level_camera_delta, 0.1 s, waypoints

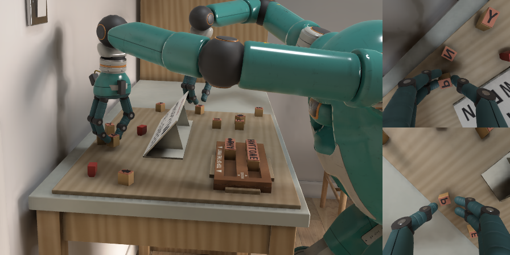R 33 324 1446, 0 100 0, -67 0 -74, 31, tips 0 -25 146, 12 24 146, -12 23 146. L -172 337 1089, -2 100 0, 74 2 67, 18, tips 0 17 145, 12 -16 146, -12 -19 147. Base. Camera 382, 1 28 96, 100 -3 0

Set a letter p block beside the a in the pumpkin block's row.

R501499499501501500501t500500500i500500500m500500500 L500483500500500500486t500498499i500500500m500504499 B500500500
